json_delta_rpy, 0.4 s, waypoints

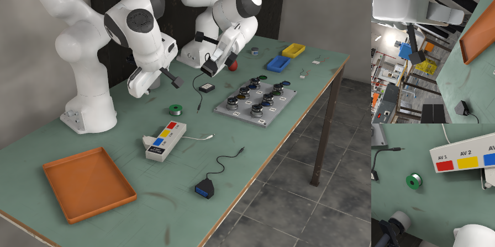R 334 -332 1107, -26 47 -84, -7 -88 -47, 79. L 433 -167 1135, 7 -98 -20, -46 15 -88, 20. Camera 1097 -1202 1659, -51 68 -53, 80 60 0

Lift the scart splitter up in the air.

{"right": {"position": {"x": -0.4, "y": -23.8, "z": -33.6}, "rotation": {"roll": -8.8, "pitch": -8.2, "yaw": 29.8}}, "left": {"position": {"x": 15.7, "y": 25.8, "z": 1.1}, "rotation": {"roll": -11.2, "pitch": 24.8, "yaw": 4.8}, "grip": 0.00}}
